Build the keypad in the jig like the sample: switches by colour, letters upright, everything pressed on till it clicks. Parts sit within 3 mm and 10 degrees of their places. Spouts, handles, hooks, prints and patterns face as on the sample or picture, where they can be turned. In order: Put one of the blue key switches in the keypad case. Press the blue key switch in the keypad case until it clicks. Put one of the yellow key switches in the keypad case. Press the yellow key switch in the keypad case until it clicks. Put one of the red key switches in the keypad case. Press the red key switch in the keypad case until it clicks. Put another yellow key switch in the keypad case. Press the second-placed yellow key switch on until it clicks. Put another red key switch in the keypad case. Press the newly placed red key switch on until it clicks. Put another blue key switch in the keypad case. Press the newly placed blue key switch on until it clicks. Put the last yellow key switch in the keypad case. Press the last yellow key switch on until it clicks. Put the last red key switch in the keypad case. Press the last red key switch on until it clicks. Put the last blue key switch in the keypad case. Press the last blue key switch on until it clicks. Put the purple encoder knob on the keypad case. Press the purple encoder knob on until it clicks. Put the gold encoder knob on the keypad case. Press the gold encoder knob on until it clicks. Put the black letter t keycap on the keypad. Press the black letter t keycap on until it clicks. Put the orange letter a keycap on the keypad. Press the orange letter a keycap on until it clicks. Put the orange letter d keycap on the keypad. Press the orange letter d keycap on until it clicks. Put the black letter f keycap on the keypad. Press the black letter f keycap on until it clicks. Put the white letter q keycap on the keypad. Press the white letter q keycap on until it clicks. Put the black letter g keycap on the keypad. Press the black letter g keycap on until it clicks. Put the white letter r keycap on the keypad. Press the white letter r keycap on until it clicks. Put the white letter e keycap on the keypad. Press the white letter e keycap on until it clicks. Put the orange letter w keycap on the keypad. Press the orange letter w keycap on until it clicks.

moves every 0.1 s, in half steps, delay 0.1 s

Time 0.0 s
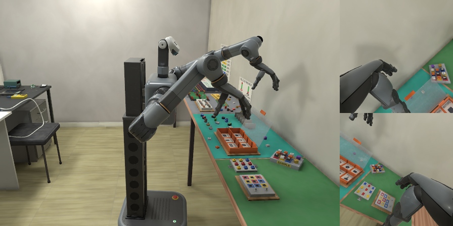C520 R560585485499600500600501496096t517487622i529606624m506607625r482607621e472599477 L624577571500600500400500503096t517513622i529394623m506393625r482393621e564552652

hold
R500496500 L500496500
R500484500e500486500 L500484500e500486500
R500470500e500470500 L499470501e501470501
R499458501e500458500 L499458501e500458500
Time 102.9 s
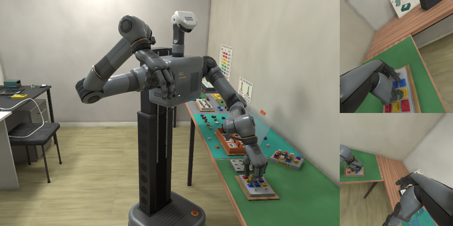C520 R488554449500600501574501433096t517487622i529606623m506607625r482607621e415567499 L583646469498599510457490590011t517471624i525432626m506456574r487460566e590602576

Li500504499
Li500504499
Lt500503500i500499500
L504494502t500504500i500497500
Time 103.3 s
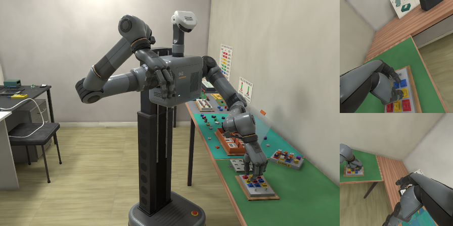C520 R488553449500600501574501433096t517487622i529606623m506607625r482607621e415567499 L583645469498599511457490590009t517472624i525435625m506456574r487460566e590602576

L510486507500502500500
L523476522499508499500
L538472538497514497500
L557472556497520497500
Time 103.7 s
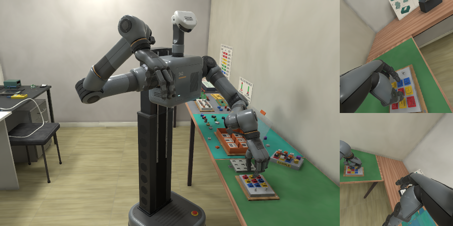C520 R488554449500600501574501433096t517487622i529606623m506607625r482607621e415567499 L588641474500600510463491592015t517475624i525432625m506456574r487460566e595602581

L568472565497524497500
L573472568496526496500
L573472568496526496500
L572474570497526497500e546482580
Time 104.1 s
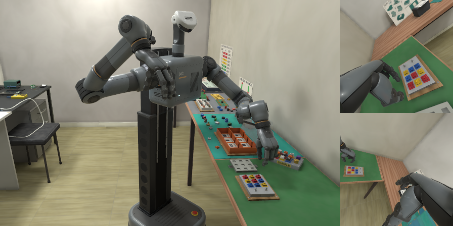C520 R488553449500600501574501433096t517487622i529606623m506607625r482607621e415567499 L603635488505600506480495598015t517475624i525432625m506456574r487460566e606602598

L572474570496526498500e540476580
L572472570496524498500
L572474570496524498500
L572474570496526498500
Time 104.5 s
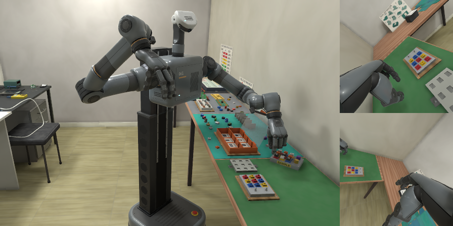C520 R488553449500600501574501433096t517487622i529606623m506607625r482607621e415567499 L619629503507600501500499600015t517476624i525432625m506456574r487460566e613597616

L573472568496526498500
L572472570497526497500
L571474571496526498500
L562478573496522498500
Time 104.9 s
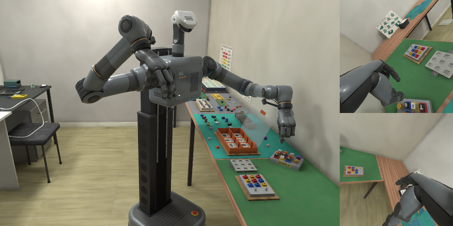C520 R488553449500600501574501433096t517487622i529606623m506607625r482607621e415567499 L633623516509600497517502599015t517476624i525432625m506456574r487460566e616591626

L553482579497518497500
L537490588499512499500
L523494596499508499500
L514498601499504496500
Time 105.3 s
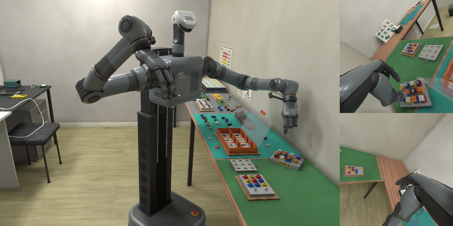C520 R488554449500600501574501433096t517487622i529606623m506607625r482607621e415567499 L643620534509599493529504596015t517476624i525432625m506456574r487460566e616586640

L513500602499504496500
L511500604497504497500
L511500604497502497500
L511502601500502497500
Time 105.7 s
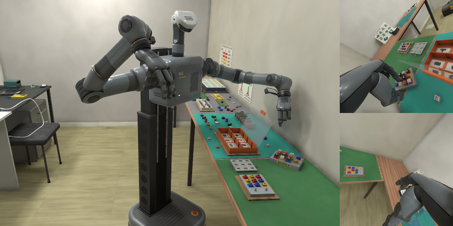C520 R488553449500600501574501433096t517487622i529606623m506607625r482607621e415567499 L646620557512599490532506595015t517475624i525432625m506456574r487460566e609580660

L511504601500502497500
L509512592500502497500e457476553
L504524578e460490542
L499542561500500500500e466508528
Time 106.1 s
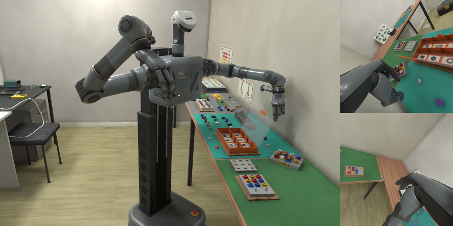C520 R488553450500600501574501433096t517487622i529606623m506607625r482607621e415567499 L648622578515598488533506594015t517476624i525432625m506456574r487460566e599574674

L495556545500500500500e471516521
L493562536e475520514
L490566531e478520512
L489566524e483518508
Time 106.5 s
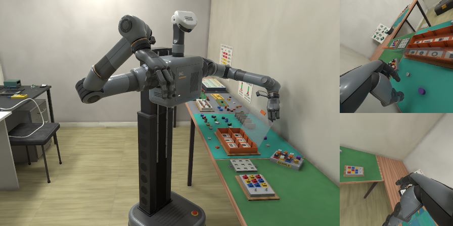C520 R488553449500600501574501433096t517487622i529606623m506607625r482607621e415567499 L647636588515598488533507594015t517476624i525432625m506456574r487460566e591578680

L488562516
L488552505
L490542498
L495528494
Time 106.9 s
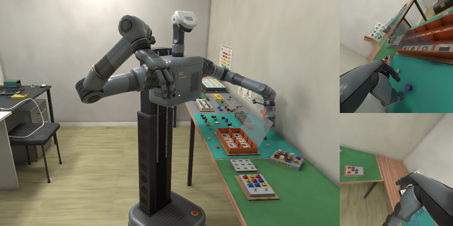C520 R488553450500600501574501433096t517487622i529606623m506607625r482607621e415567499 L645646590515598488533506594015t517476624i525432625m506456574r487460566e589581681

L497518497
hold
hold
hold
